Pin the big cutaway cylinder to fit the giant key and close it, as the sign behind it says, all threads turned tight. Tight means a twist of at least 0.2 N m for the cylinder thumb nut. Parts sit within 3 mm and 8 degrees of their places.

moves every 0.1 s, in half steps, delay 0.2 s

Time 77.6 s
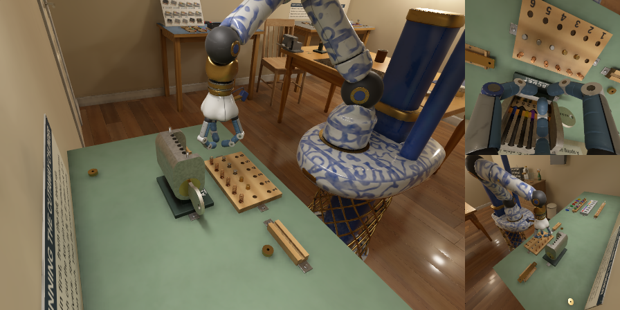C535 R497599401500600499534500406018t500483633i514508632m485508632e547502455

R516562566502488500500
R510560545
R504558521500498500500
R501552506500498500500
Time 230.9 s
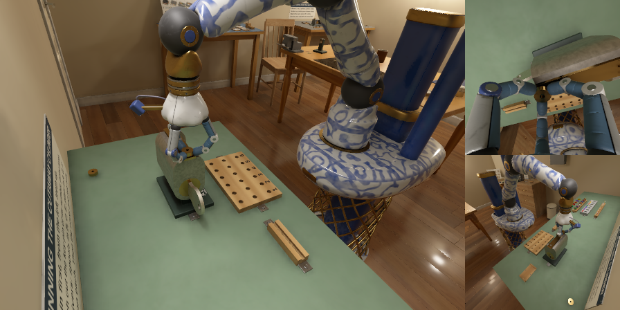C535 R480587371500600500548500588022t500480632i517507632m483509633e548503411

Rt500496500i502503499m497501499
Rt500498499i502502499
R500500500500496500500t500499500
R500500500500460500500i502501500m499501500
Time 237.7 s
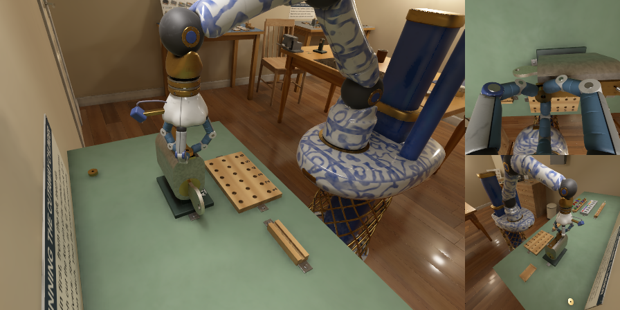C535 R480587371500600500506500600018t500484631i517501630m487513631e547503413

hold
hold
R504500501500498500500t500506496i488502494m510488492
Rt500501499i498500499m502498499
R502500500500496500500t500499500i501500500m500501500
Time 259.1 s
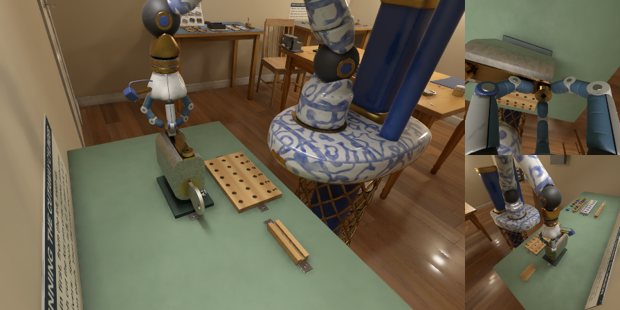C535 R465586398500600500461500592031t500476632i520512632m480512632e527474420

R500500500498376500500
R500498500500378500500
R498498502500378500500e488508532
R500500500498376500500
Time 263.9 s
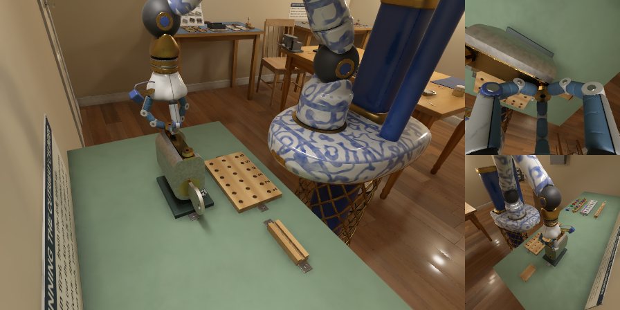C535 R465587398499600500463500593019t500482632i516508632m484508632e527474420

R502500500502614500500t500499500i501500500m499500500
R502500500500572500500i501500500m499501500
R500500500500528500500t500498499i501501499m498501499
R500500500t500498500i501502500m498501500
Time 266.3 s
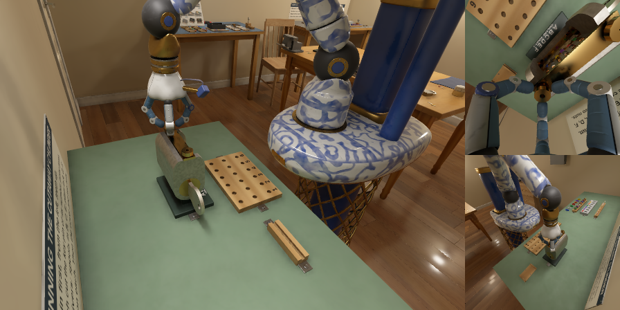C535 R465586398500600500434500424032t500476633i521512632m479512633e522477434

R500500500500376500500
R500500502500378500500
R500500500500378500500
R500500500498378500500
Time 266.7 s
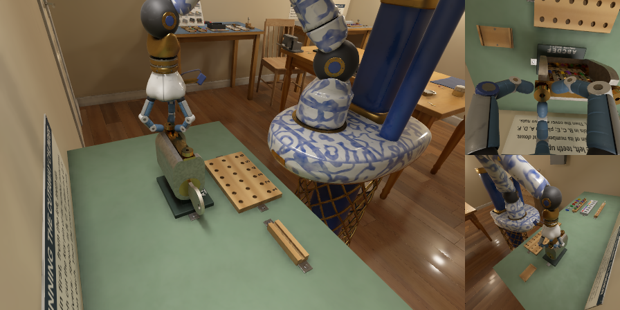C535 R465586398501600500517500402032t500476633i521512632m479512633e519480441

R500500500498376500500e482528541
R500500500500378500500
R500500500500376500500t500503500i498499500m503499500
R500500500500376500500t500505500i496498500m505498500
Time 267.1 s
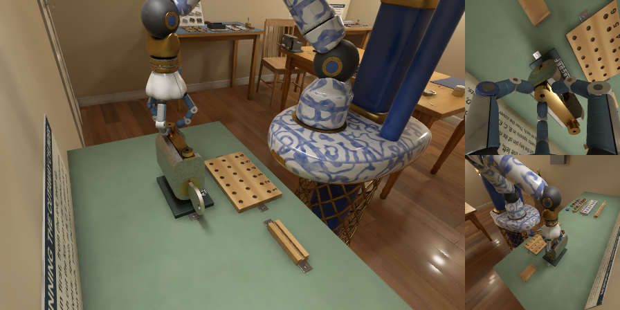C535 R465586398500600500593500462032t500476633i521512632m479512633e515487451

R500500500500386500500t500505500e481536535
R500500500500430500500t500504500i496498500m504497500
R500500502500474500500t500503500i496498500m500499500
Rt500498500i496498500
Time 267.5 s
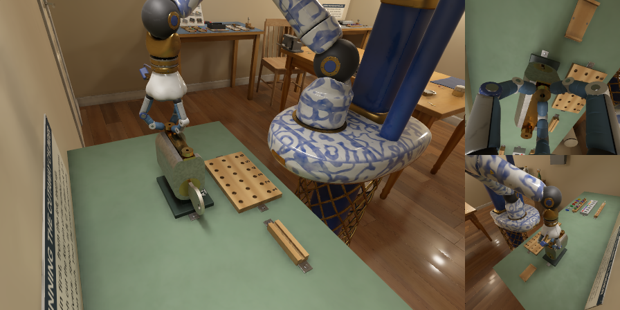C535 R465586398500600500593500537024t500480633i518510632m483510633e512492456

R500500500t500501498i497498498m505498497
R500500500500508500500t500504497i495497496m509496495
R500500500500550500500t500506496i494496495m510496494
R500500500500596500500t500505497m509496495
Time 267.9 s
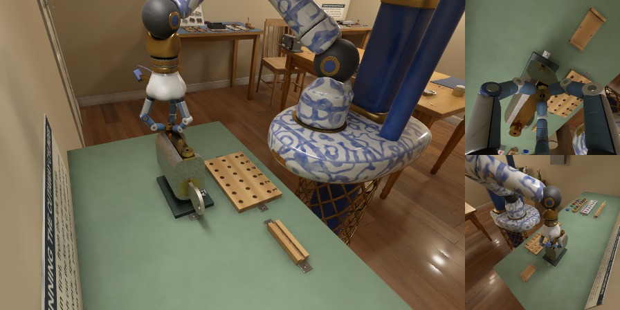C535 R465586398500600500588500548022t500481633i516509633m482509633e511493457

R500500500500618500500
R500498500500622500500t500505497i492497495m509494494
R502498502500624500500t500506497i491496495m510494494
R502500502502624500500i490496494e517474467
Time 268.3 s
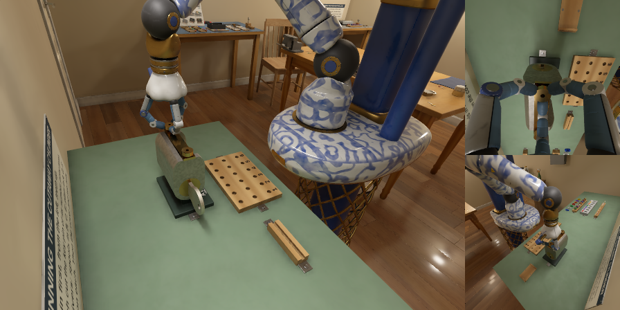C535 R465587398500600500600500493020t500482631i516508632m484509632e514488452

R502500500502624500500
R502498500500624500500m510494493
R502498500500622500500
R502500500500622500500
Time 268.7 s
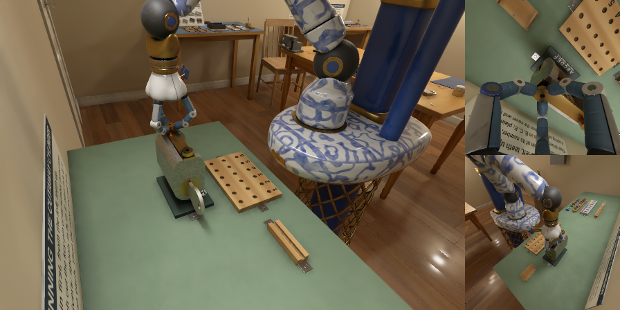C535 R465587398500600500557500418020t500482632i516508631m484509632e517482445

R504500501500622500500
R504498499502622500500e514488470
R504498499502622500500
R502500498500622500500
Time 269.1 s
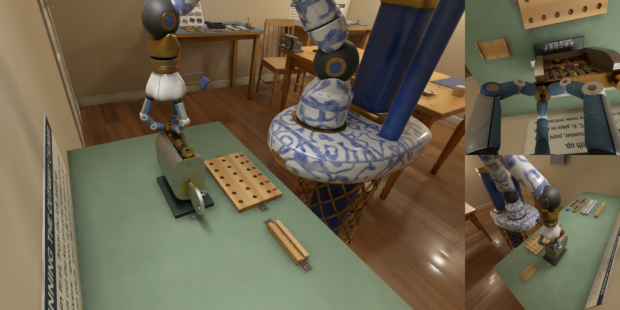C535 R465587398500600499471499404019t500482632i516508631m484508632e521478437

R502500498500622500500
R502500498500622500500
R503500496502622500500
R503500496502622500500
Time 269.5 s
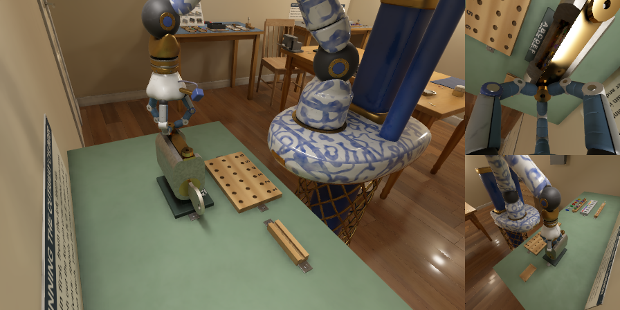C535 R465587398500600499404500473019t500482632i516508631m484508632e524476429

R503500496502622500500
R500500498500624500500e506496479
R500500498500622500500
R500500498502624500500
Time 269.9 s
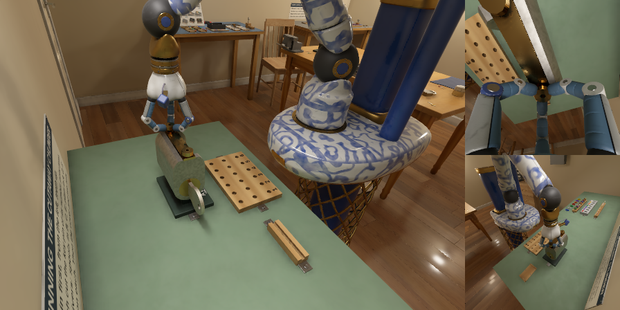C535 R465587398500600500413500549019t500483632i516509631m484509632e525475424

R500500498502622500500
R500500498502622500500t500504498i493497496m508495496
R500500498502622500500t500501500i497499499m503498499
R500500498502614500500t500499500i500501500m499500500
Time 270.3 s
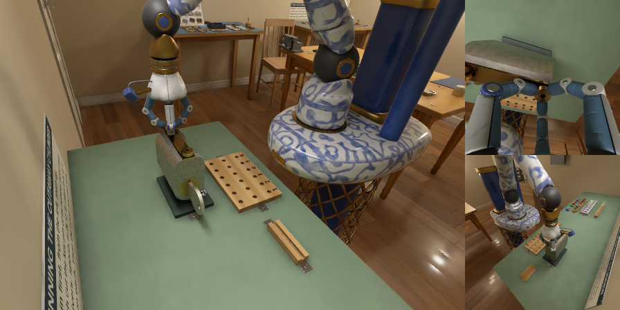C535 R465587398500600500484500599019t500483631i516509631m484509632e527474418

R500500500500574500500i501500500m499500500e502500490
R502500500500528500500t500498499i501501499m498501499
Rt500497499i501501499m498501499
Rt500496500i502502500m497502500
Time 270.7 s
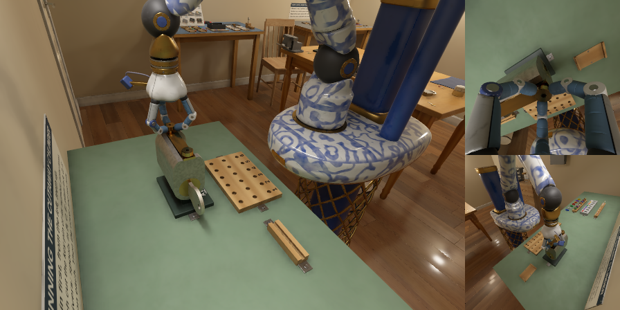C535 R465587397500600500555500583022t500482632i518509632m483509633e528474414

R500500500500500500500i502502500
R500500500500492500500i501501500
R500500500500450500500m499501500
R500500500500404500500
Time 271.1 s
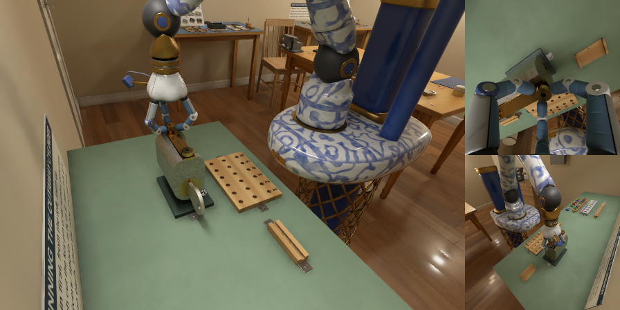C535 R465587398500600500557500582029t500478632i520511632m481511632e528474414

R500500502500384500500t500499501i501500501
R500500502500378500500
R500498500498376500500i501501501e492502531
R500498500498376500500
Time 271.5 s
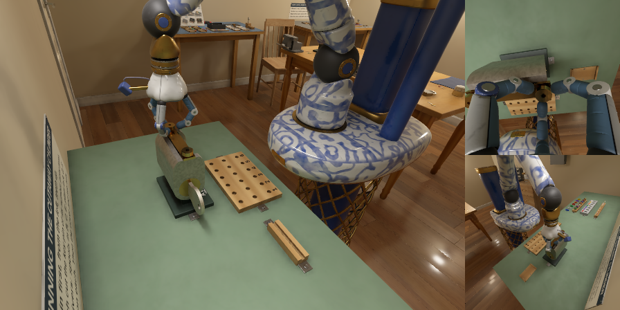C535 R465587398499600500504500600030t500477632i520511632m480511632e527474417

R500500502498378500500
R500500500500378500500
R500500500500378498500
R500500500500378498500e488508532
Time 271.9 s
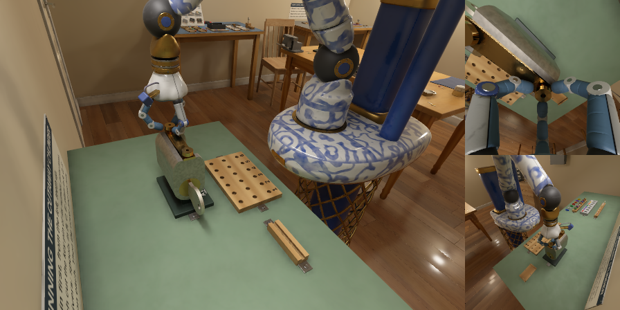C535 R465587398499600500424500565032t500476633i521512633m480512632e526475423

R500500500498378500500
R500500500498378500500
R500500500500378500500
R498500500500378500500
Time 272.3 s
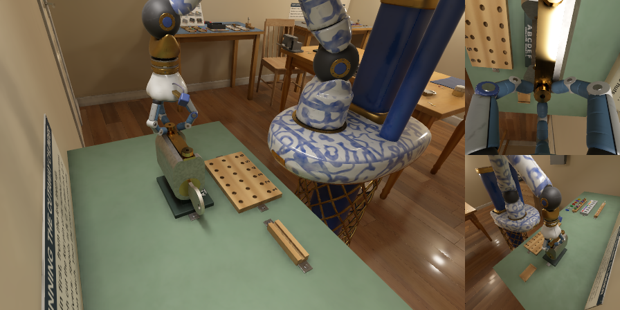C535 R465587398500600500402500482032t500476633i521512633m480512632e524476429

R500498500500378498500e485512536
R500500502500376498500
R500500502498378500500
R500500500498380500500
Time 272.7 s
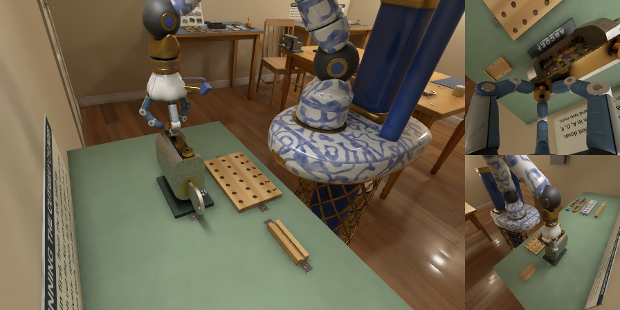C535 R466587397500600500463500407032t500476633i521512633m480512632e520479437

R500500500500376500500
R500500500500376500500e482524539
R500500500500378498500
R500500500500380500500
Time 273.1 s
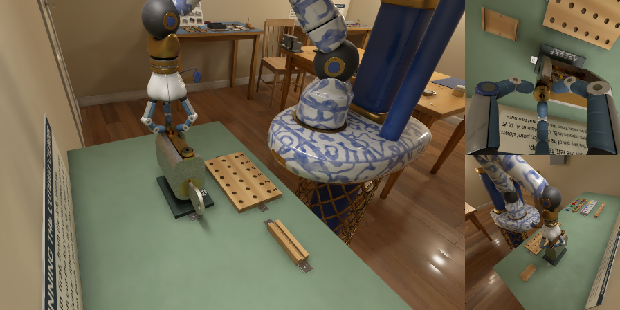C535 R465587398500600500539500408032t500476633i521512633m480512632e518481442

R500500500500378500500
R500500500500378500500t500503500i497498500m502499500
R500498500500376500500t500505500i496497500m504498500e480536539
R500500500500384498500t500505500i495497500
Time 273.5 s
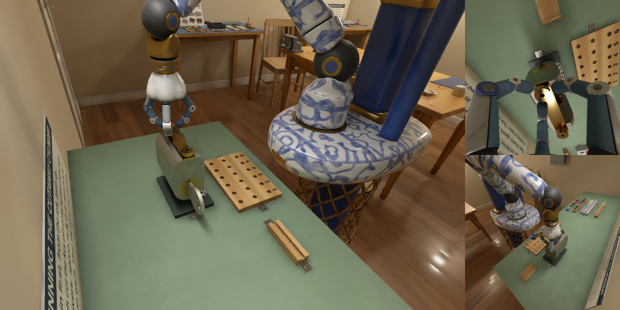C535 R466587398500600501596500473032t500476633i521512633m480512632e515487450

R500500502500428498500t500504500i495497500m504498500
R500500500498472500500t500503500i495498500m504498500
Rt500500499i498498498m502499499
Rt500503497i494496495m506497496
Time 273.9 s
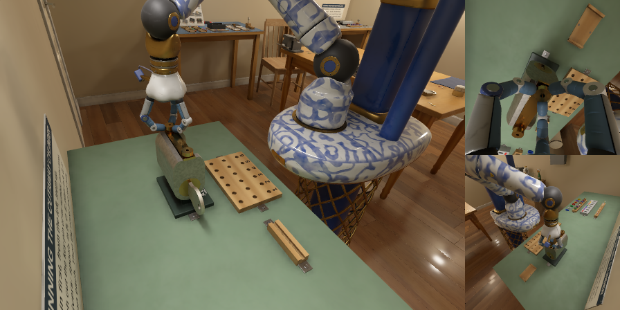C535 R465587398500600501589499546023t500481633i516510633m483510633e511493457

R500500498500510500500t500506495i491494492m509495493
R500500498500550500500t500507496i490493493m510494493
R500498498502594500500
R500498500502618500500
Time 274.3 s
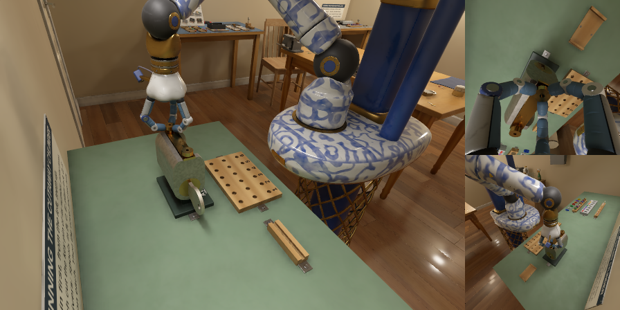C535 R466587398500600500589500546020t500482632i515509632m484509632e512493457

R500498500500624500500i490495494m508494495
R500498500500624500500e516474469
R500498500500624500500
R500500500502622500500
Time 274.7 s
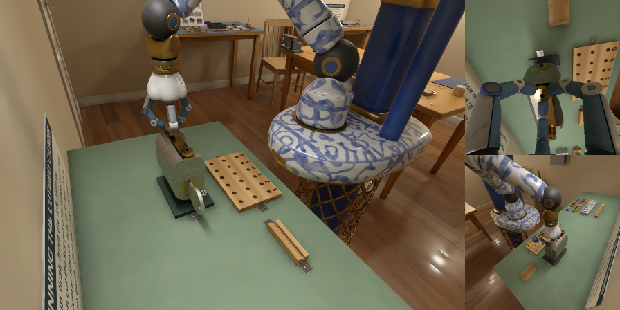C535 R466587398500600500596500472019t500482632i515508632m485509631e515486450

R502500500502624500500
R502498500500622500500
R502498500500620500500
R502500500502622500500e512486470
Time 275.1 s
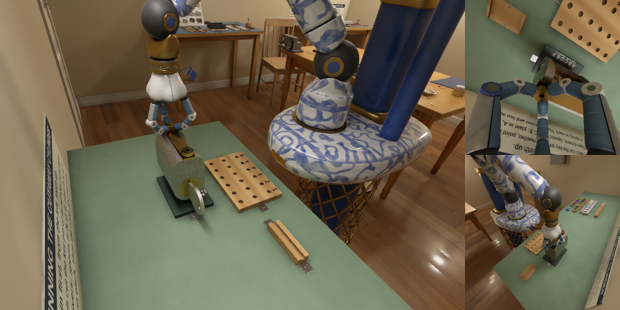C535 R466587398501600500536500407019t500482632i515508632m485509632e518481442

R502500500502624500500
R502500500500622500500t500506496i492494494m508493494
R502500500500622500500
R502500500500622500500
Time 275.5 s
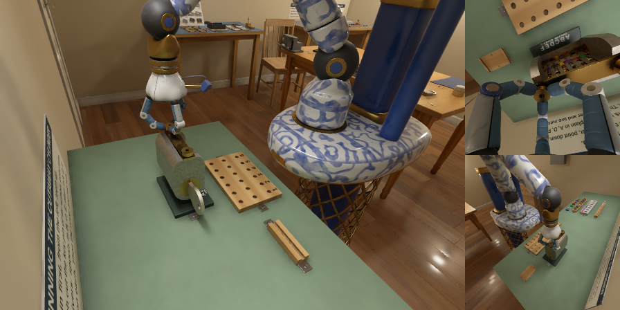C535 R465587397500600500450500413019t500482632i514509632m485509632e521478435

R504500499502624500500
R504500499502624500500
R504500499500622500500e509494477
R504500499500622500500
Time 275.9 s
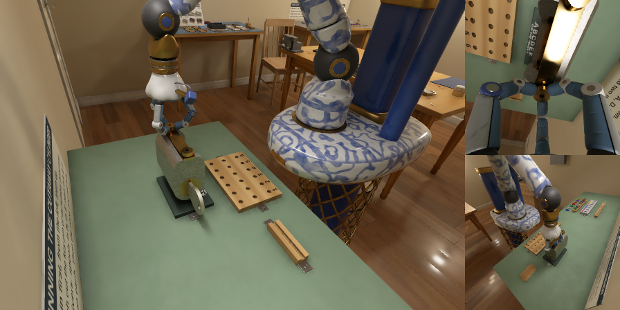C535 R465587398500600499401500484019t500482632i515508632m484509632e524476428

R504500499502624500500
R504500499502622500500
R505500497500622500500
R503500496500622500500
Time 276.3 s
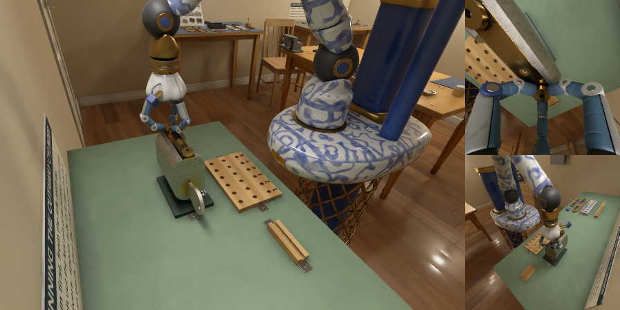C535 R465587398499600500426500567019t500482632i515509632m484509632e525475423

R503500496502622500500t500504498i493495496m506494496
R503500496502622498500t500501499i498498499m502498499e506500479
R503500496502614500500t500499500i500501500m499500500
R502500498502572500500t500499500i500501500m499500500
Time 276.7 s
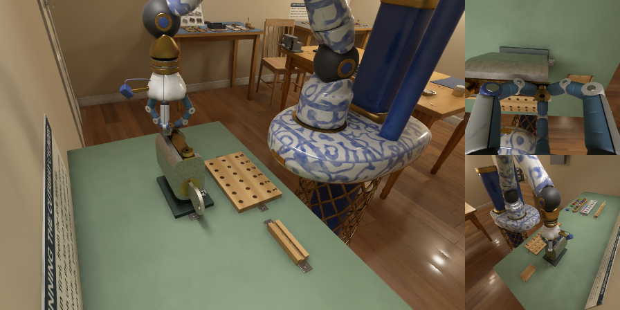C535 R465587398499600500507500600019t500482632i515509632m485509632e527474417

R503500496500528500500t500498500i501501500m498500500
Rt500497499i501501499m498501499
Rt500497500i502501499m497502500
Ri502501499
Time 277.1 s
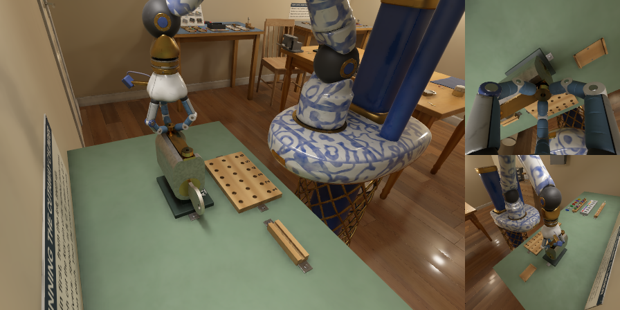C535 R465587398499600500558500582024t500480632i518510633m483510632e528474414

R500500500500492500500
R500500502500452500500m499500500
R500500502500408500500t500499500
R500500500500384500500m499500500
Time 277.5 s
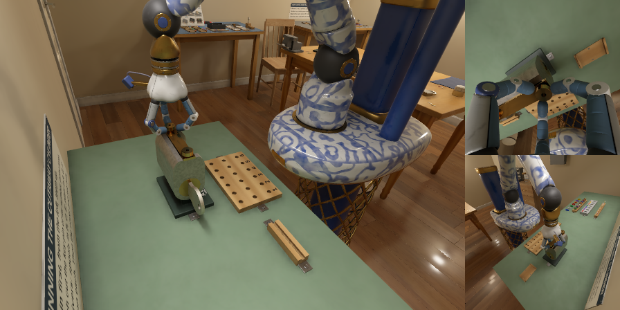C535 R466587397500600500556500583029t500477632i520511632m481512632e528474414

R500500500500382500500t500499501i501501501
R500500500500382500500e490502529
R500500500498382500500
R500498502498382498500
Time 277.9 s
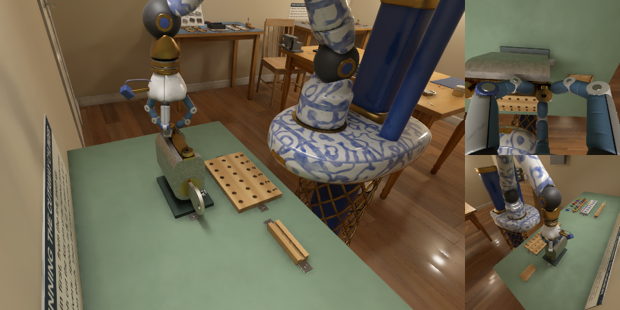C535 R466587397499600500484499599030t500477632i520511632m480512632e527474418

R500500502500382498500
R500500500500382500500
R500500500498380500500
R500498500498382500500e490508533
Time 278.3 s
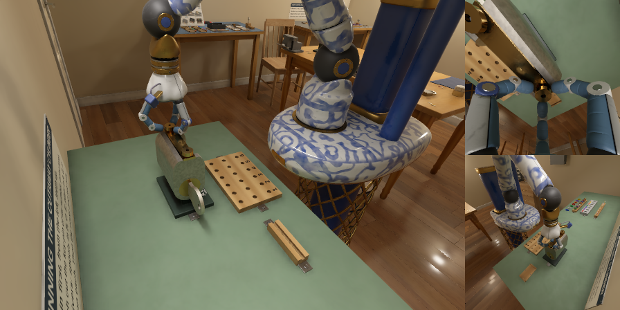C535 R465587398500600500415500553031t500476633i521512633m480512632e525475424

R500500500498384500500
R500500500500384500500
R500500500500382498500
R500500500500382498500
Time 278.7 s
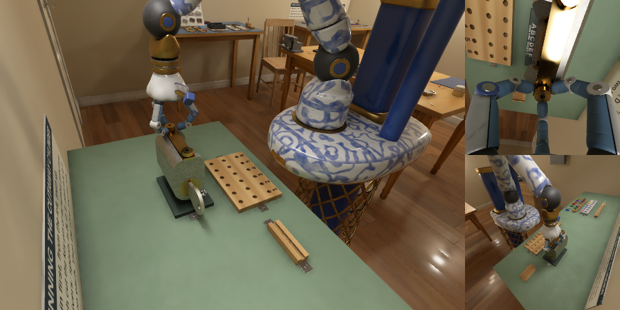C535 R466587398500600499405499470031t500476633i521512633m480512632e523476430

R500500500498382500500e485512536
R500498500498382500500
R500500502500382500500
R500500500500382500500
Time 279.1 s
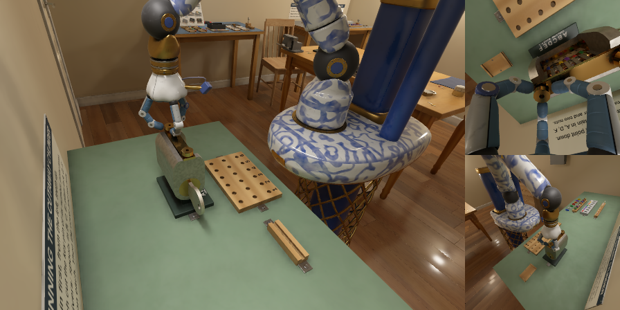C535 R466587397500600500461500408031t500476633i521512633m480512632e521478436

R500500498500384500500e484522538
R500500500500384500500
R500500500500382498500
R500500500500382498500
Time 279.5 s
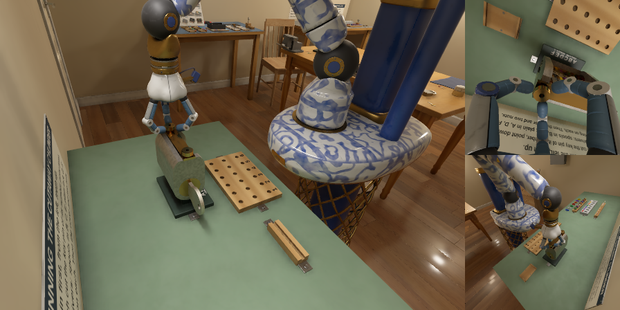C535 R466587397500600500545500411031t500476633i521512633m480512632e518482443

R500500500498382500500
R500500500498382500500
R500500500500380500500t500503500i497498500m502499500e482534537
R500500500500382500500t500505500i496497500m504498500
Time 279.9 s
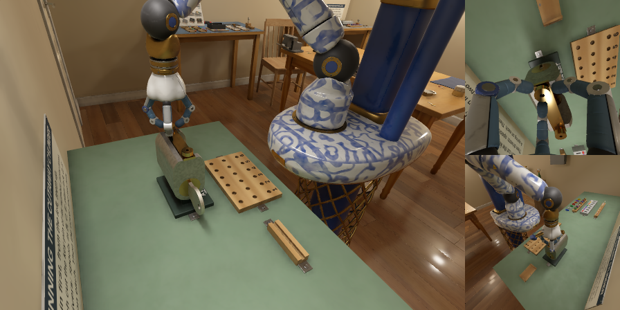C535 R466587397500600500597500475031t500476633i521512633m480512632e514487451

R500500500500390500500t500505500i495497500
R500500500500430500500t500504500i495497500m504498500
R500500500t500499500i499500500m504498501
R500500500500496500500t500499499i499499499m501500500
